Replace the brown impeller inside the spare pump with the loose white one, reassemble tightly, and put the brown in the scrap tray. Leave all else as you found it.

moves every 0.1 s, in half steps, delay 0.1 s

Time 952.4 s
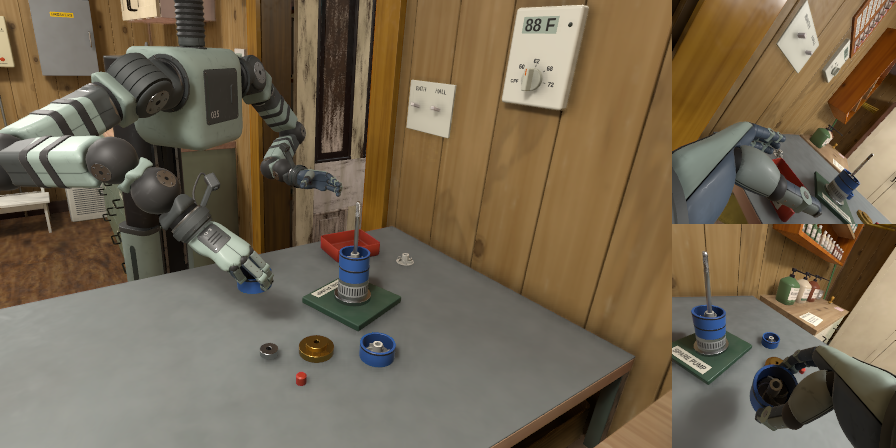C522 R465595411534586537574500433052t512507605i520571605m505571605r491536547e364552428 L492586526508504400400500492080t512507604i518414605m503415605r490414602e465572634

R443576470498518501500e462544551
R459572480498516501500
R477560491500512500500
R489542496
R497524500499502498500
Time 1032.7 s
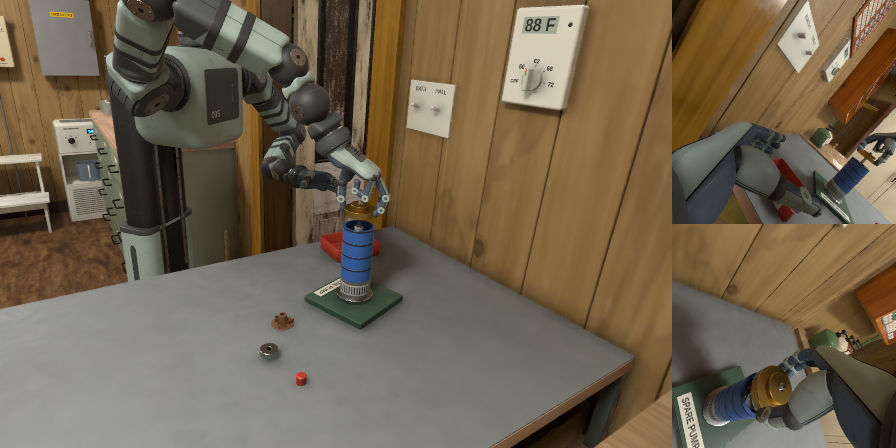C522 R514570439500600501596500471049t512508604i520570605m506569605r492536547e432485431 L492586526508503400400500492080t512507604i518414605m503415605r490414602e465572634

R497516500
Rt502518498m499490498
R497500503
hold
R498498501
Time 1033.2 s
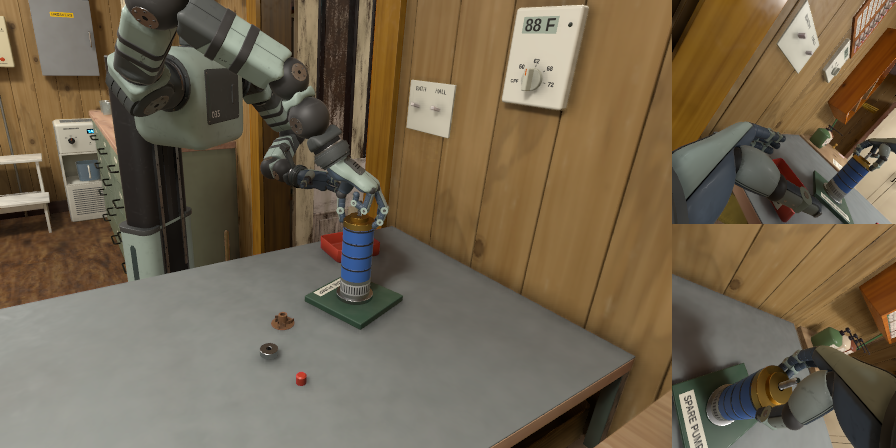C522 R513574439500600501596500471049t513508604i520570605m505569605r492536547e433487431 L492586526508503400400500492080t512507604i518414605m503415605r490414602e465572634

R498500501t500514499i499494500m500492499 L500500497t500502499i500498499m500498500r500498500
Rt500505500i500498500m500497500 L506498482500502500500t500504499i500496499m500496500r500496500
R497498500t500499500i500501500m500501500 L511498461500504500500m500496500
R497498500 L520500435500506500500
Ri500501500m500501500 L529500414500508500500
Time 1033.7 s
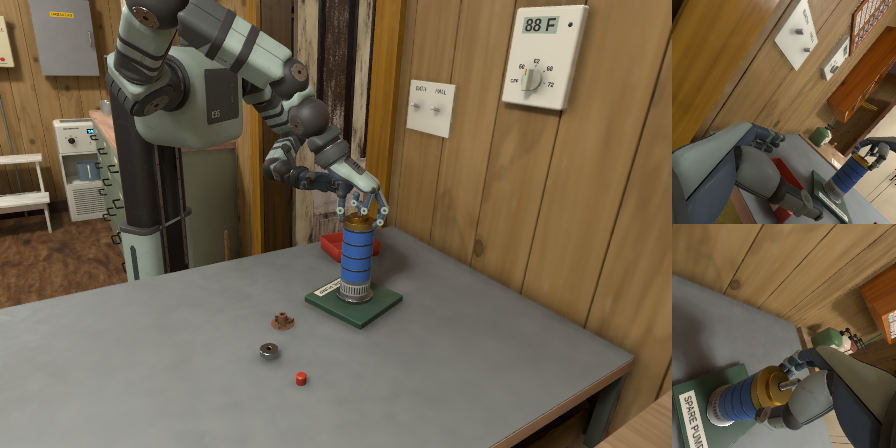C522 R514574439500600501596500471052t513506605i520571605m505570606r492536547e433487431 L494586521506503400400500494081t512511603i518413605m503411605r489410602e468575628

Rt500499500i500501500m500501500 L531498402500510500500
Rt500497500i500503500m500503500 L533498397500512500500e538522422
Rt500494500i500506500m500506500r500499502 L533498397500512500500
R497494503t500494500i500506500m500507500r500499504 L533498397500510500500
R498480501r500499504 L533498397500510500500
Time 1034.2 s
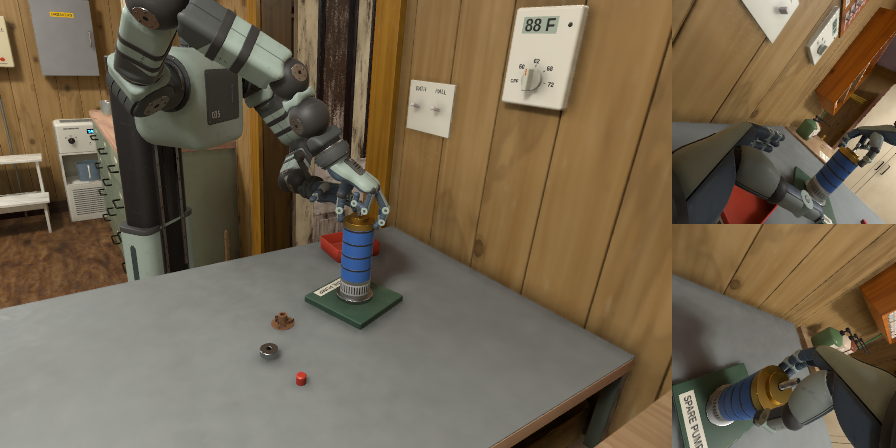C522 R514574439500600501596500471061t513502605i520576605m505575606r492535548e433486431 L503586494496503400400500504081t512511603i518412605m503411605r489410602e478580607

R495464497500502500500t500499500r500499505 L533498397500510500500
R482458479500508500500r500499504 L534498399502510499500e525494410
R467468459500514500500r500499503 L533498400502512499500e518490408
R452498441500520500500r500500502 L531498402501512502500e517484406
R441532429500524500500 L528498407501510502500e512480407
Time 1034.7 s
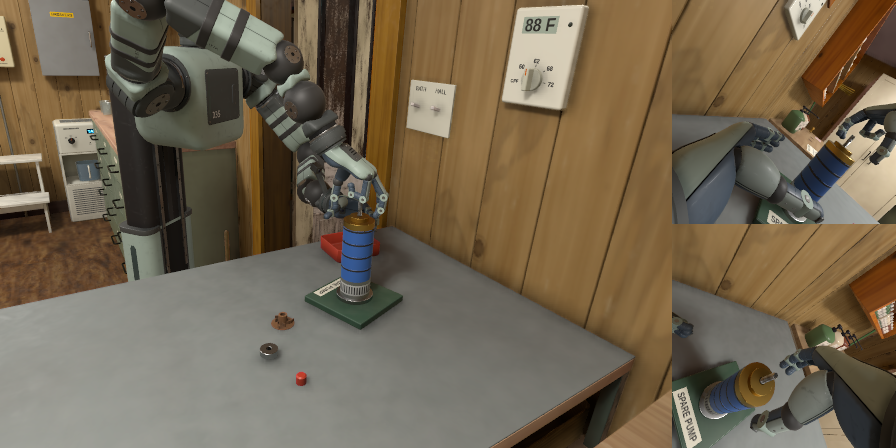C522 R509566433500600501594500465066t513500605i520578605m505578605r492534555e425484428 L512586467486503401401501514081t512511603i518412605m503411605r489410602e485578582

R439558426498526501500 L524498427500506500500
R442568434497526500500 L518498450500504500500
R443572441497526500500e477548467 L509498479
R443574444500526500500 L502498496
R443576444500524500500 L498498504
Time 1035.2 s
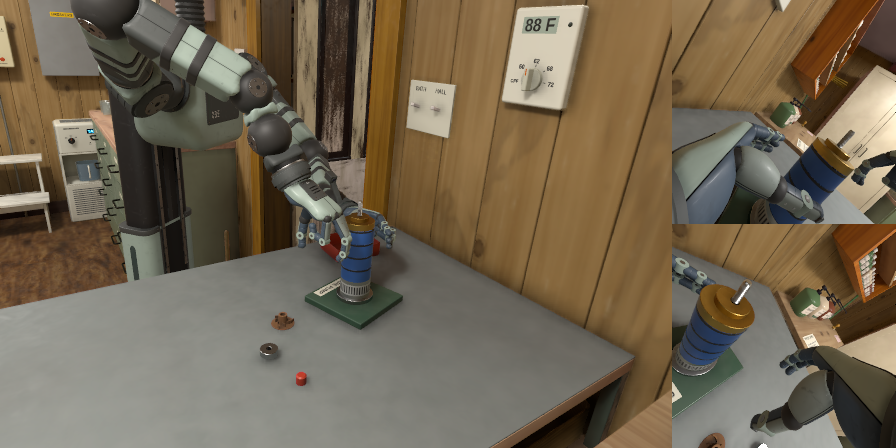C522 R492585413500600501581500442066t513500605i520578605m505578605r492534555e416495420 L517587452481503402402500519081t512511603i518412605m503411605r489410602e485575570

R445576442497524500500
R446574441497524500500
R449568444500524500500
R459552456500518500500
R470536468499514498500
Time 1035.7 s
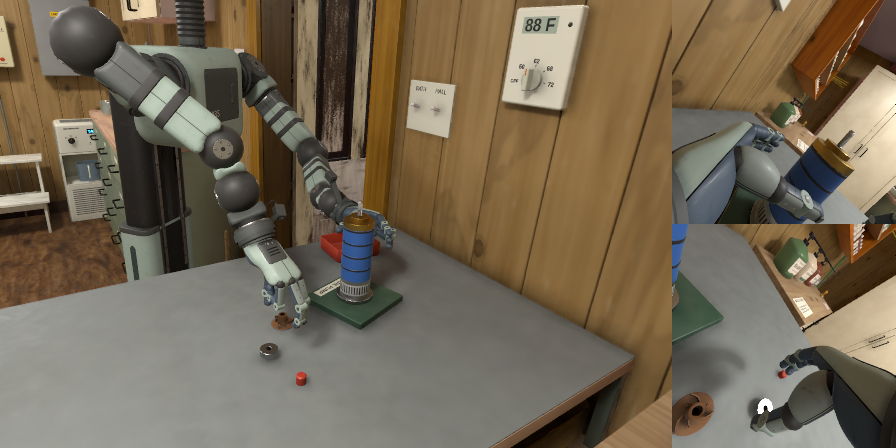C522 R480603399500600500568500427066t513500605i520578605m505578605r492534555e412505415 L517586452481503402402500519081t512511603i518412605m503411605r489410602e485575570

R484516485
R493504498
R498498504498500501500
hold
R500496503
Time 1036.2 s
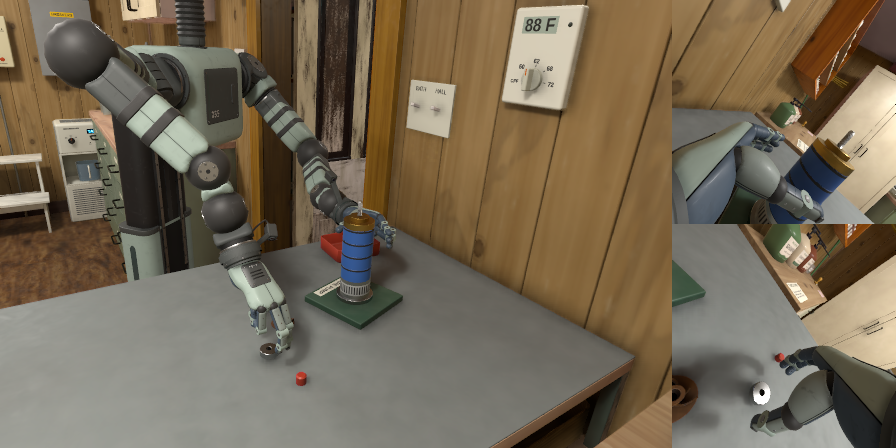C522 R477607396500600499565499424066t513500605i520578605m505578605r492534555e412507415 L517586452481503402402500519081t512511603i518412605m503411605r489410602e485575570

hold
hold
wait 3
R500498506
hold
hold
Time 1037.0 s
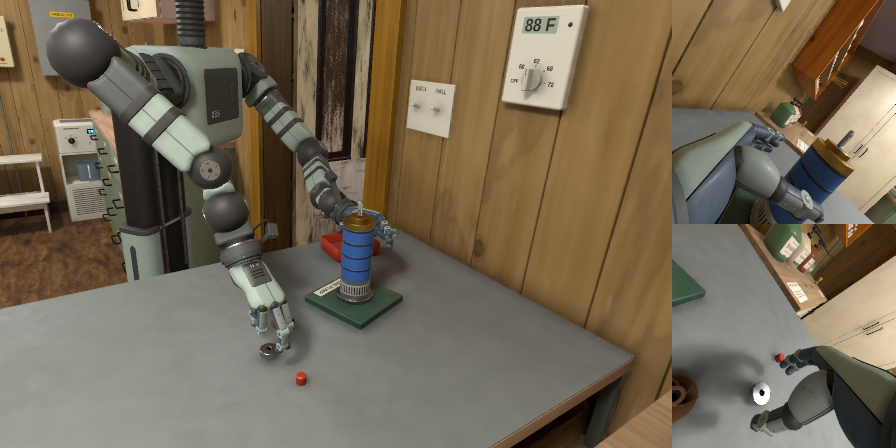C522 R477607396500600499565499424066t513500605i520578605m505578605r492534555e413507415 L516586452481503402402500519081t512511603i518412605m503411605r489410602e485575570

hold
R498508504t500503500i500496500m500497500 L494500490t500497501i500504501m500504500r500504500
R498520504t500507500i500493500m500493500 L492502475t500493502i500507501m500507500r500507500
R500526503t500510500i500490500m500490500 L488504465t500490501i500509500m500510500r500510500
R498526501t500511500i500489500m500489500 L488506465t500489500i500506499m500510500r500510500
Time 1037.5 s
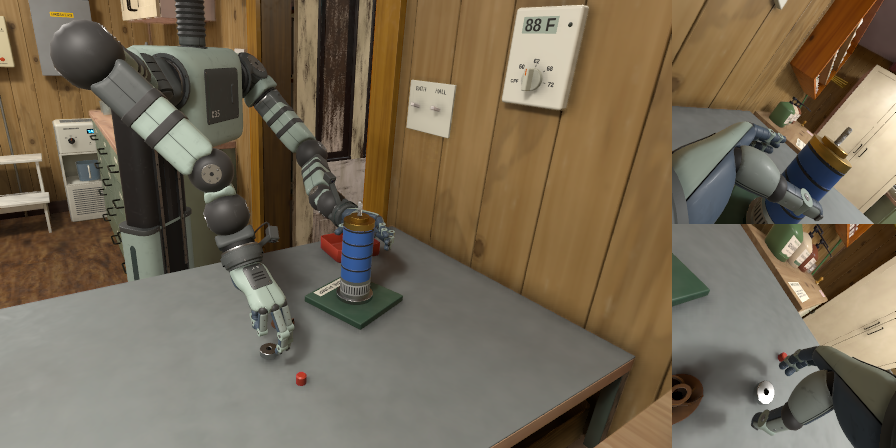C522 R477610397500600499565500424057t513504605i520573605m505574606r492534555e415508415 L516587448481503402402500519076t513506604i518420607m503416605r490416602e484575565

R500522503t500511500i500489500m500489500 L487504466t500489500i500504498m500511500r500510500
R498516504t500510500i500489500m500489500 L489502472t500491500i500505499m500505500r500505500
R498508504t500510500i500495500m500495500 L493500485t500499500m500505500r500505500
Rt500503500i500496500m500495500 Lt500499500i500501500m500501500r500505500
Rt500504500 Lt500494500i500502500m500501500r500505500
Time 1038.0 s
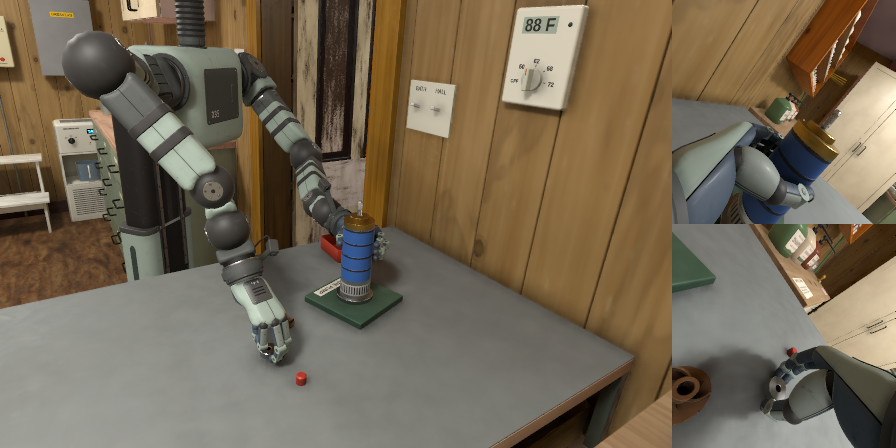C522 R477615397500600499565500424027t513520605i520559605m505559606r492534555e417511415 L513588441481503402402500519056t513496605i517428605m503427605r490428602e481574558

Rt500503499m500498499 Lt500487500i500506500m500503500
Rt500508498i500497499m500497498r500500498 Lt501482499i500509500m500504500
Rt501510497i499495499m500495498 Lr500503500
Rt501510497r500500497 Lt501482498i500509499m500506499
Rt501511497i499493498m500493498 Lt501482498
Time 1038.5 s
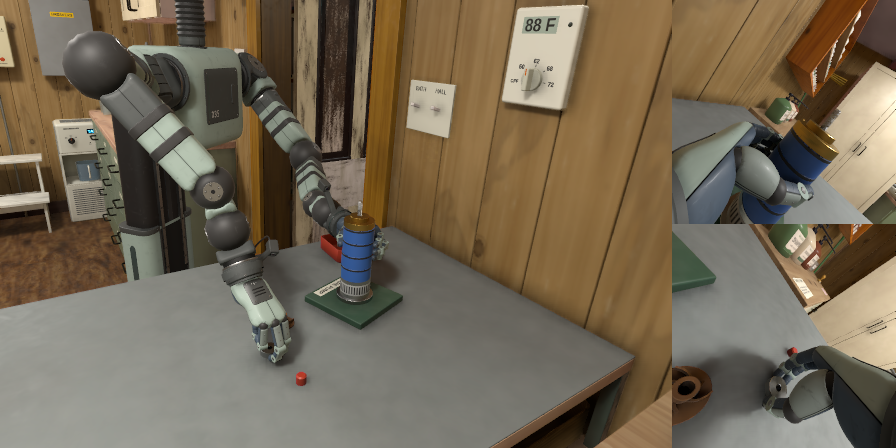C522 R477614397500600499565499424024t513521604i520557605m505558605r492534554e417511415 L513588441481503402402500519052t513494605i518429605m503428605r490430602e481574558

Rr500500498
Rr500500498
Ri499494499m500495499r500500498
hold
Rr500500498
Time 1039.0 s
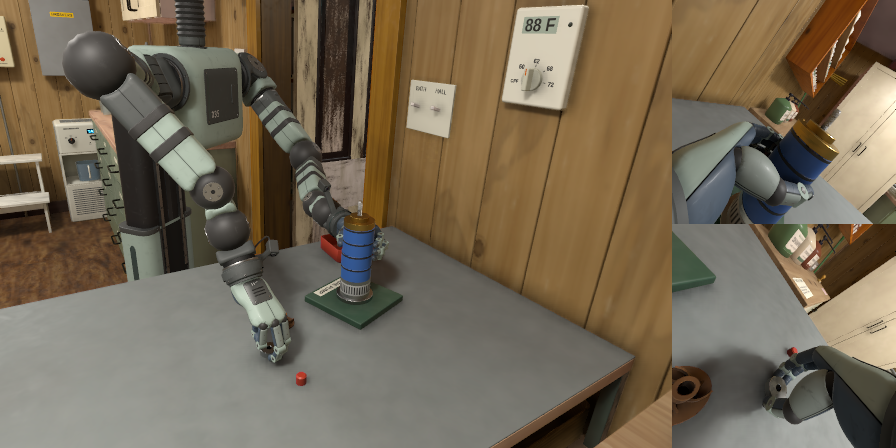C522 R477615397500600499565499424023t513521604i520557605m505557605r492534550e417511415 L513588441481503402402500519052t513494605i518429605m503429605r490430602e481574558

R500494503
R500478503500496500500
R502460506500490500500r500501499e470488496
R510440518500478500500e465476499 L500498503
R521428530500468500500e470470502
